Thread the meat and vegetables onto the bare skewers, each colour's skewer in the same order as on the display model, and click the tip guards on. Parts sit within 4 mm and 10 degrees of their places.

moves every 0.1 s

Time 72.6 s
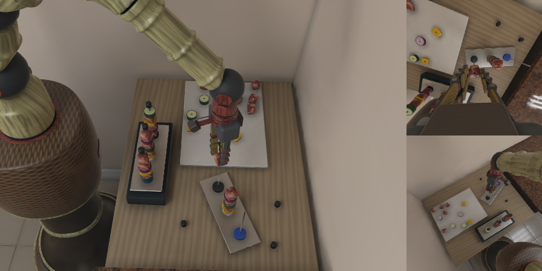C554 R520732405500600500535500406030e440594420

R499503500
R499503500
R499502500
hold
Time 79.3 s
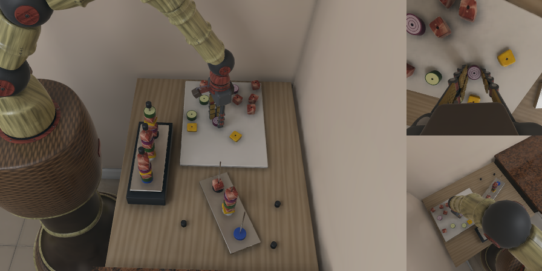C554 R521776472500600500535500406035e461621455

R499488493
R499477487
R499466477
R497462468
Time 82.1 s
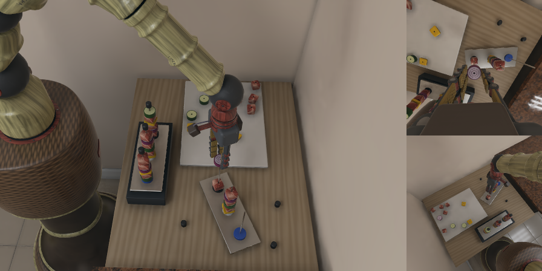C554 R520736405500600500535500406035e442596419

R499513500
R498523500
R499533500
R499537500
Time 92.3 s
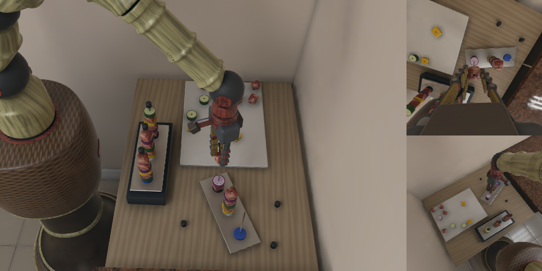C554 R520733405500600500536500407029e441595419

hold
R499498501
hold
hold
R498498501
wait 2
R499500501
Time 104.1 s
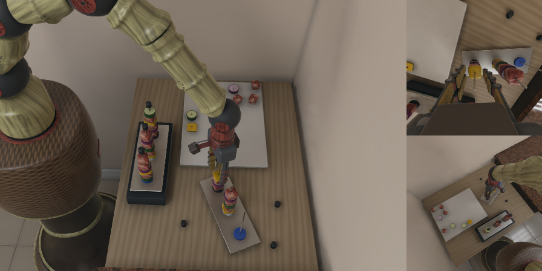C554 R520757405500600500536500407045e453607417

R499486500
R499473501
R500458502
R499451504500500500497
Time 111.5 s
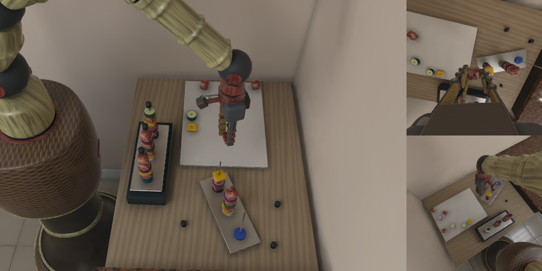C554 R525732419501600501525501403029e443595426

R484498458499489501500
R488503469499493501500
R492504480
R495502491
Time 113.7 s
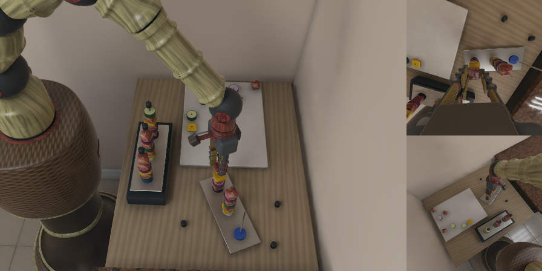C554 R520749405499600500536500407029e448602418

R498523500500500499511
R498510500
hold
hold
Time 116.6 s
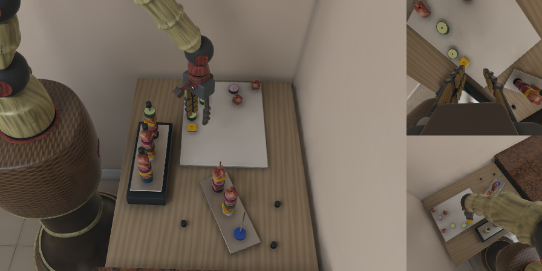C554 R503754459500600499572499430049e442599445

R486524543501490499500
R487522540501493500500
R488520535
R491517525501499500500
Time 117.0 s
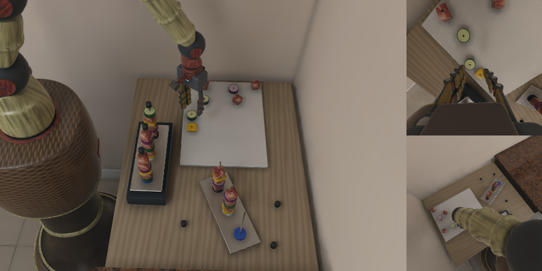C554 R498763476500600499577499437049e444604455

R494512514
R498505506
hold
hold
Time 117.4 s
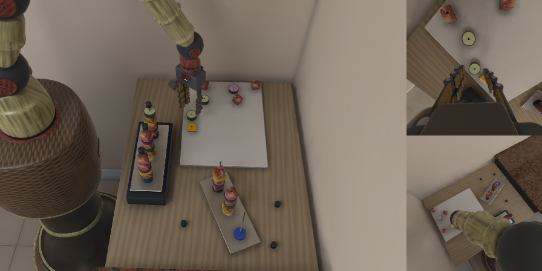C554 R497766478500600499577500437049e445607458

R499498499501500500500
hold
hold
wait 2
R499499498
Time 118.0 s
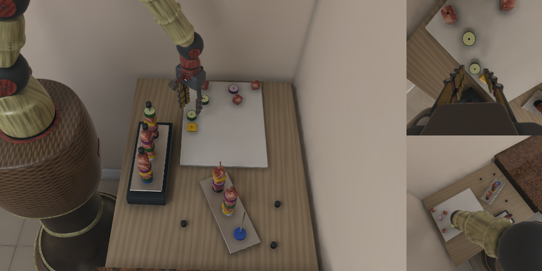C554 R497766478500600500577500437049e445607458

hold
hold
R500498498
hold
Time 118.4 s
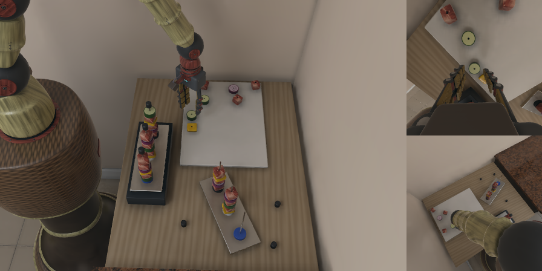C554 R497766478500600500577500437049e446607458

hold
R499509499
R499519498
R499523498
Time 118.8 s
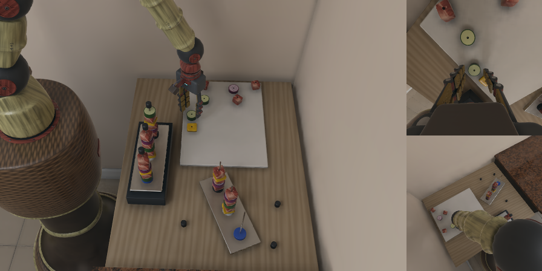C554 R497771478500600500577500437049e448610459

R500518499500500499483
R498511499
R498503499
R499499499
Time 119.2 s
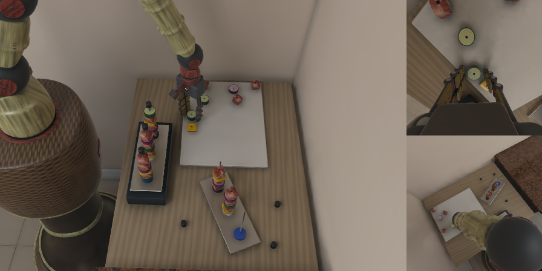C554 R497776478500600500577499437046e450614460

hold
hold
hold
hold
hold
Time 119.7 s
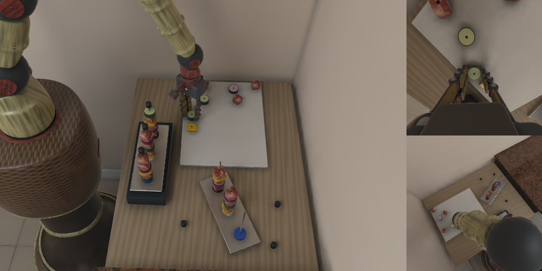C554 R497776478500600500577500437034e451614460

R500486494
R502473487
R507464475500503500500
R509463464500506501500
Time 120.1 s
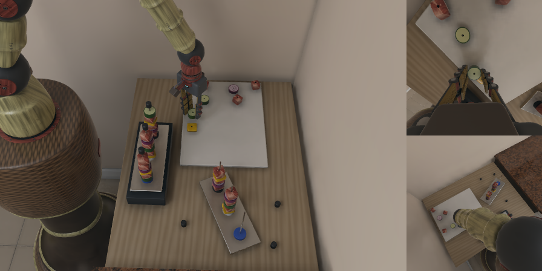C554 R499767473500600500577499436034e447607455

R513462458500509500500
R513462456500511500500
R512463456500511500500
R513463456500511500500
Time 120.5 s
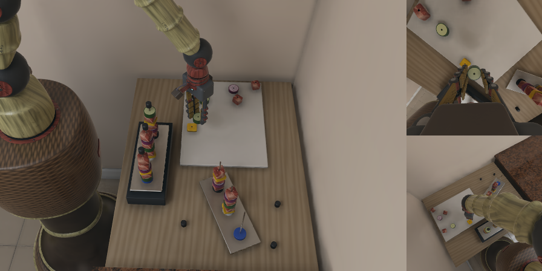C554 R504752455500600501567500425034e441598443

R513463455499511500500
R513465454499511501500
R514469452499511501500
R515473449499512500500
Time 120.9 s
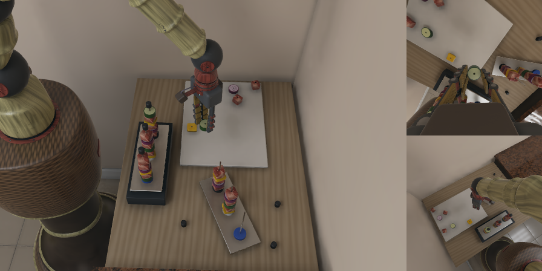C554 R510738437500600501554501416034e437593434

R516478447499512500500
R515484446499511500500
R515491449499510500500
R513497454499509500500
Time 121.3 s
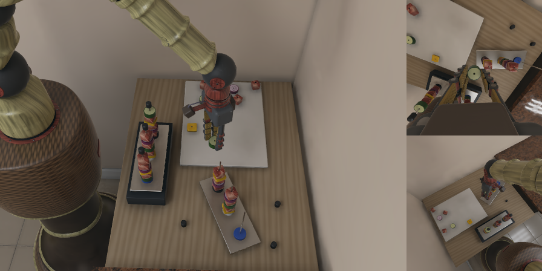C554 R517732415500600501540501408034e438592424

R509502465
R506504478
R502502490
hold
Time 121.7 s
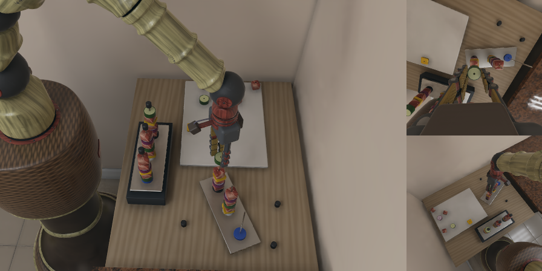C554 R520733404500600500536500407034e441595419

hold
hold
hold
hold
R499499501
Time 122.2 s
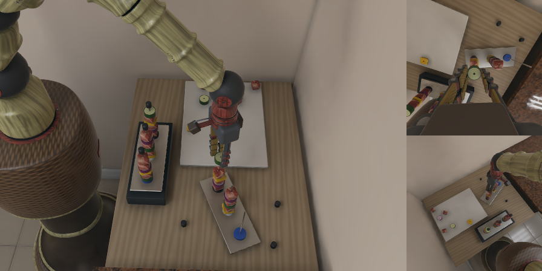C554 R520733404500600500536500407034e441595420

R499499502
hold
hold
hold
R498499501
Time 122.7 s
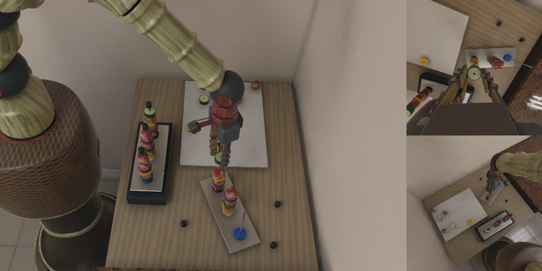C554 R520734405500600500536500407034e441595420

R498501501
R498504500
R499506500
R499508500
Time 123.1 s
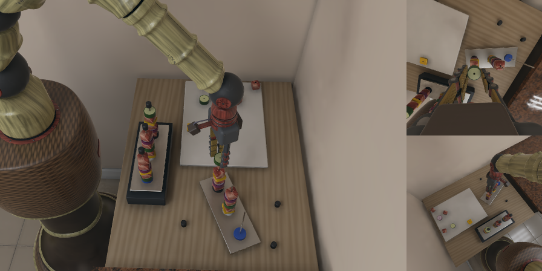C554 R520736405500600500536500407034e442596420

R499511500
R499517500
R498522500
R498521500
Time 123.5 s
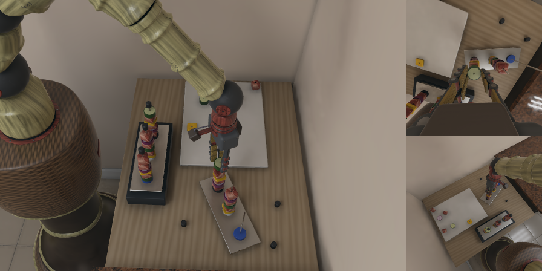C554 R520743405500600500536500407034e446600419

R498515500500500500513
R499507501
Re507501499
hold
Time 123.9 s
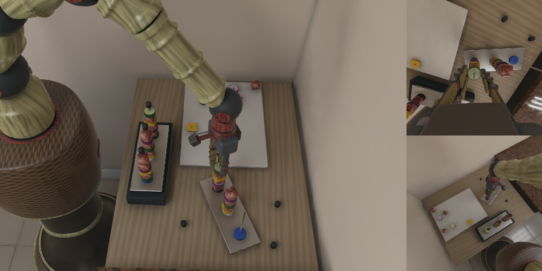C554 R520748405500600500536500407034e448602418

hold
R499498500
hold
hold
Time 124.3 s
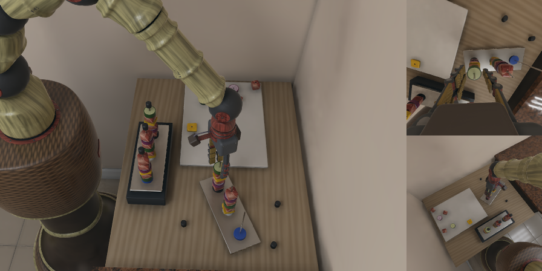C554 R520748405500600500536500407047e448602418

hold
hold
R499485500
R499471501500500499503
R498456506
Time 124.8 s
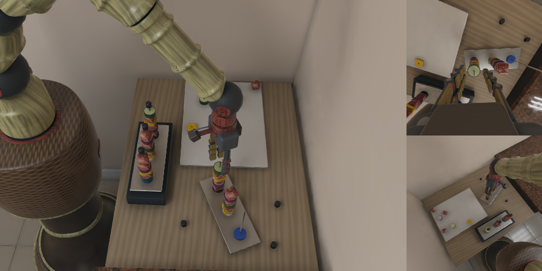C554 R520740405500600500536500407047e445599419

R496454515
R495470531
R494495546
R493513554
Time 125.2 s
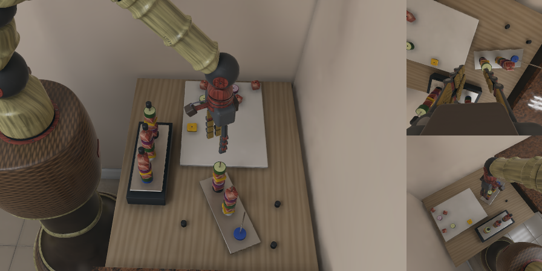C554 R518732419501600499536499407050e439592425

R494518555
R493520553501500501500
R492520552
R492521552
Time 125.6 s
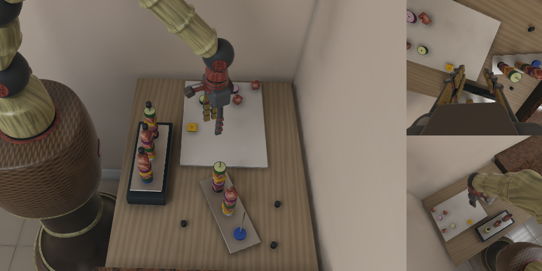C554 R515741442499600499536499407050e442595435

R492521552
R493521551
R493521551
R494521551
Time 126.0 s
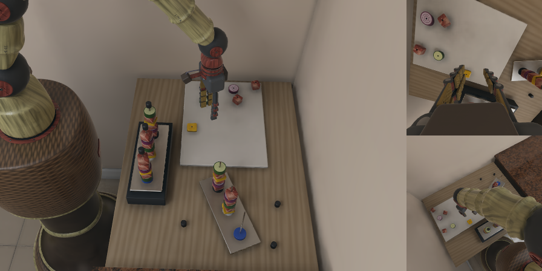C554 R513750464500600499536499407050e445600446

R493522551
R493522551
R493521550
R493520547
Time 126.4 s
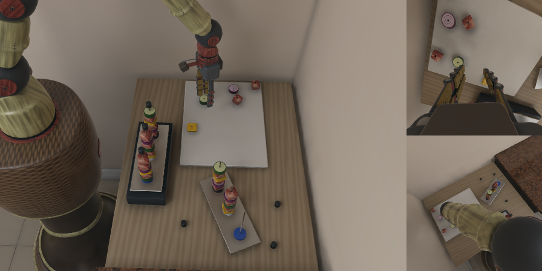C554 R510759485500600499536499407050e449607459

R495518542
R496515530
R497511518
R498505508
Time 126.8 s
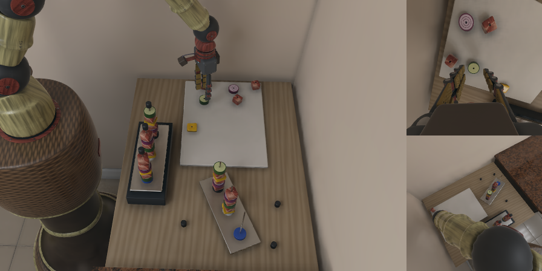C554 R509766497500600499536499407050e450613468

hold
hold
hold
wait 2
R500498498
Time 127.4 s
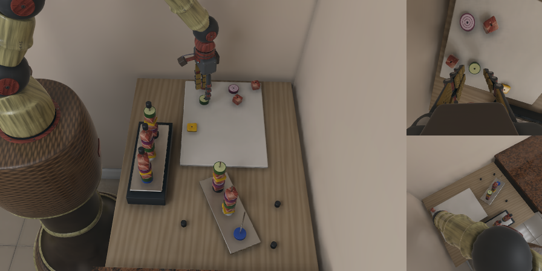C554 R509766497500600500536500407050e451613468

hold
hold
hold
R499508498
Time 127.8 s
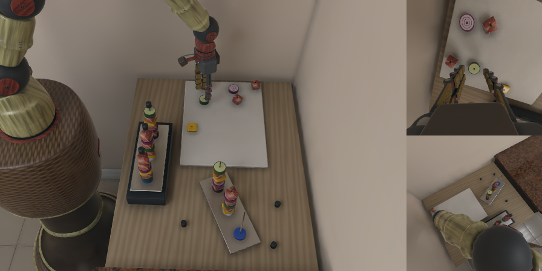C554 R509766497500600500536500407050e451613468

R499517499
R498521499
R499516499500500499482
R499509498
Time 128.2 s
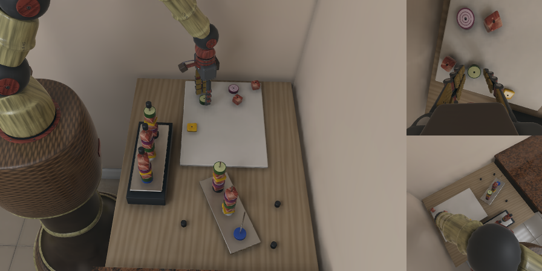C554 R509774497500600499536500407050e454618469

R499503499
R499499499
hold
hold
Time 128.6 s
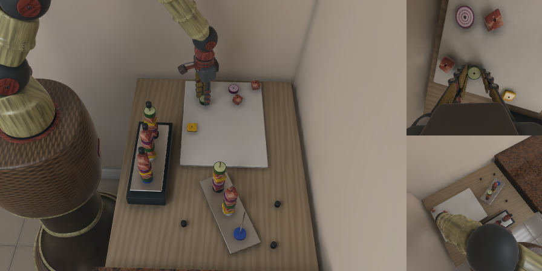C554 R509775497500600500536499407035e454619470

hold
hold
hold
R500488492
R502477483
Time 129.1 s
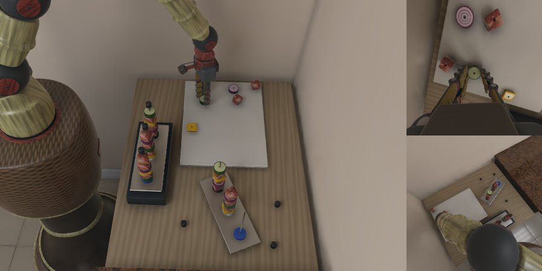C554 R509774496500600499536499407034e454618469

R505468471
R506465461
R508465455
R508466454
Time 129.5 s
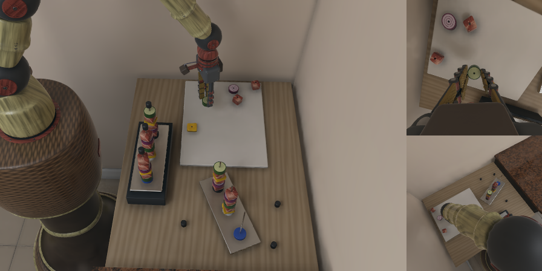C554 R512760481501600500536500407034e450608458

R508468454
R508468454
R509468453
R509468452
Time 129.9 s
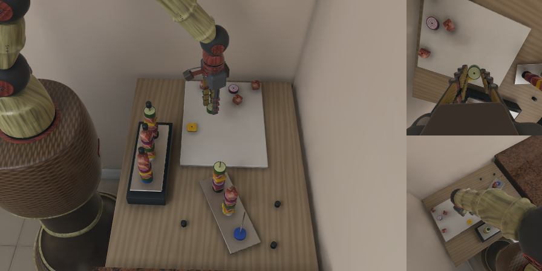C554 R516748463501600500536500407034e445600447

R508468452
R509469452
R509471451
R509475449
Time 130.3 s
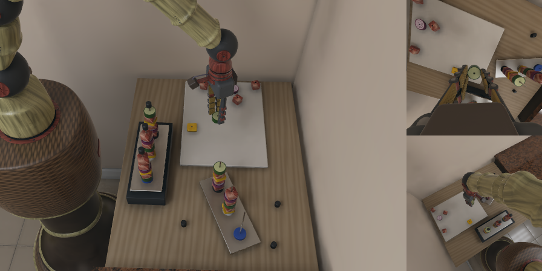C554 R519735443500600500536500407034e441595436

R510479447
R511483446
R510489445
R510493445
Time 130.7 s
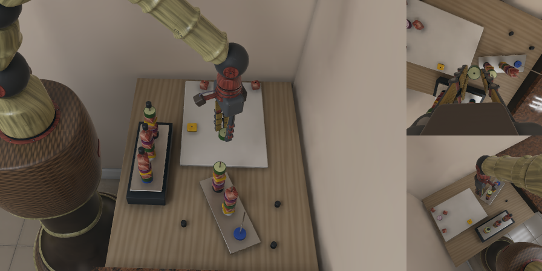C554 R524729421500600501536500407034e441594427

R510497445
R510500445
R509502445
R510501445
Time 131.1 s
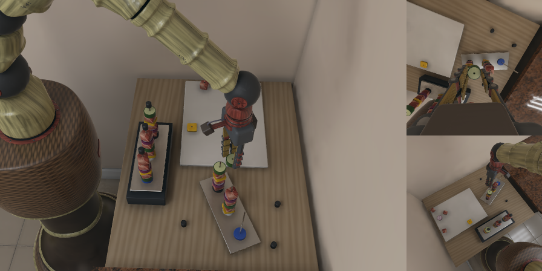C554 R528729398500600501536501407034e445597416

R510501445
R510502446
R508504451
R507503457
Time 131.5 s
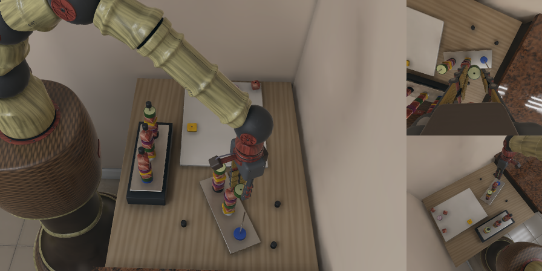C554 R533731375500600501536501407034e450603405

R506503468
R503503479
R500502491
hold
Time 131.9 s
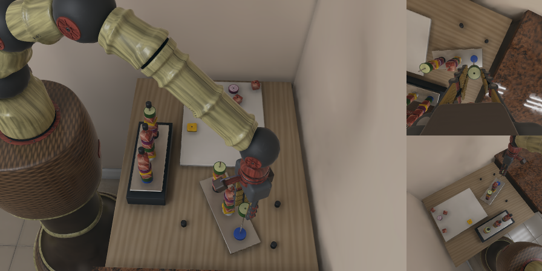C554 R535733364500600501536501407034e452607400

hold
hold
R499498501
R499498502
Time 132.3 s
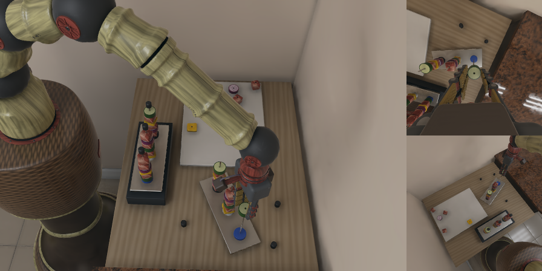C554 R535733365500600500536500407034e452607400

hold
hold
hold
R499499502
R499500502
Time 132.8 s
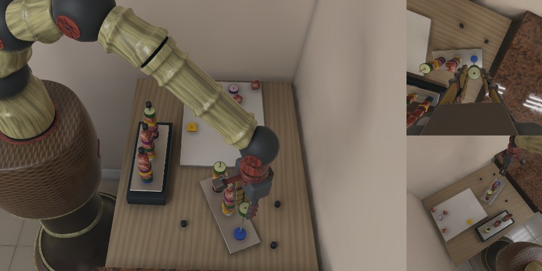C554 R535733365500600500536500407034e452607400

R499504502
R499507501
R499513501
R499517501
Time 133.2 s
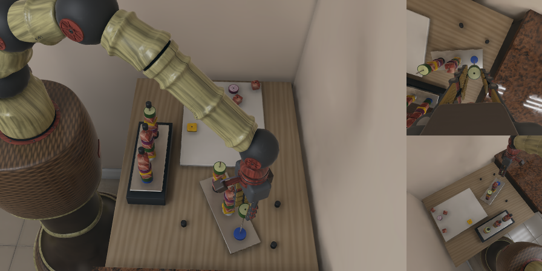C554 R535736365500600500536500407034e453609400

R498527501
R498536501
R498543501
R499543500
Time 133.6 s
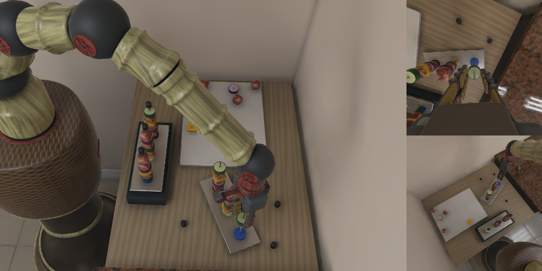C554 R535751365500600500536500407034e458617398

R498542501
R498538501
R498529501
R498520501500500499513
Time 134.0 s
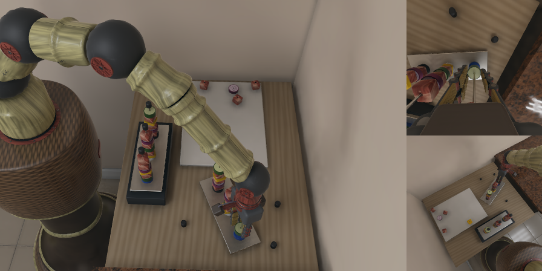C554 R535768365500600500536500407034e463626395

R498509501
hold
R499498500499500500500
hold
